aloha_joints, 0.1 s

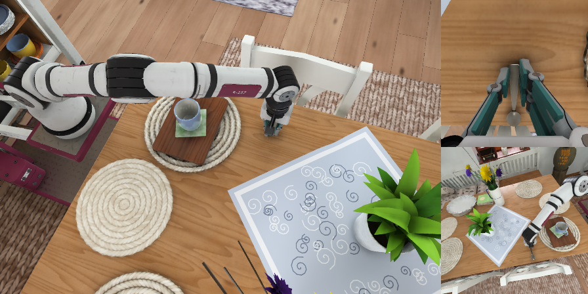R joints 2 63 37 61 -36 66 -56, 979 180 799, 0 0 -100, -100 1 0, 14. Torso joints 307. Camera 1022 -261 1639, -20 36 -91, 94 35 -7
[0.029, 1.106, 0.654, 1.064, -0.634, 1.150, -0.975, 0.12, 0.307]

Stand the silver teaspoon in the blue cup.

[0.022, 1.065, 0.650, 1.074, -0.633, 1.185, -0.974, 0.00, 0.307]
